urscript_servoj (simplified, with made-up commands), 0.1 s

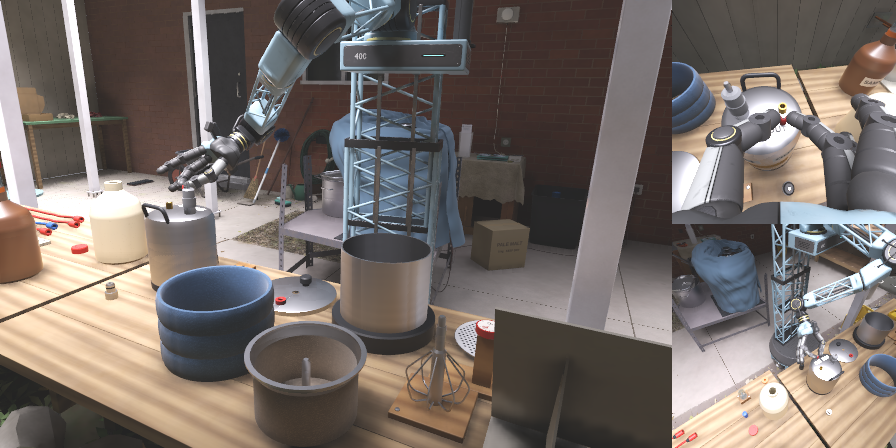R joints 4 98 -47 123 -4 -96 142, 489 -443 260, 80 -35 -49, -40 -91 0, 7, tips 0 -17 176, 30 95 176, 0 13 177, -30 95 176. Torso joints 822. Camera 1492 297 507, -91 -29 -29, -31 95 1
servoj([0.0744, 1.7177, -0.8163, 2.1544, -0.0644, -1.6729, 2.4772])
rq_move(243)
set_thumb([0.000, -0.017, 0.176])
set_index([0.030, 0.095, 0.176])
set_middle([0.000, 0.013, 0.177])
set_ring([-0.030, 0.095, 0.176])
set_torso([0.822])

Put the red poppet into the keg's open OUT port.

servoj([0.0762, 1.7180, -0.8138, 2.1484, -0.0573, -1.6719, 2.4728])
rq_move(255)
set_thumb([0.000, -0.013, 0.174])
set_middle([0.000, 0.007, 0.175])
